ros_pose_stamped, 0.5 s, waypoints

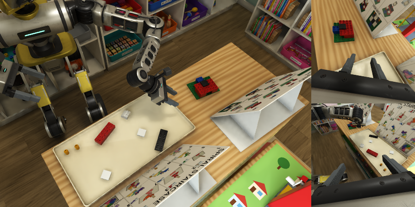R 362 -43 238, 31 76 -57, 95 -25 19, 110. L 515 422 91, 27 67 -69, 93 -38 -1, 46. Camera 973 78 902, -48 27 -83, 44 90 4
right_pose: {position: {x: 0.3624, y: -0.0427, z: 0.2383}, orientation: {x: -0.675, y: -0.576, z: -0.410, w: 0.211}}
right_gripper: {position: 0.1100}
left_pose: {position: {x: 0.5155, y: 0.4219, z: 0.0913}, orientation: {x: -0.764, y: -0.513, z: -0.324, w: 0.221}}
left_gripper: {position: 0.0456}

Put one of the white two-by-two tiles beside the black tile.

right_pose: {position: {x: 0.3624, y: -0.0429, z: 0.2382}, orientation: {x: -0.675, y: -0.576, z: -0.410, w: 0.211}}
left_pose: {position: {x: 0.5599, y: 0.2479, z: 0.0672}, orientation: {x: -0.837, y: -0.387, z: -0.351, w: 0.161}}
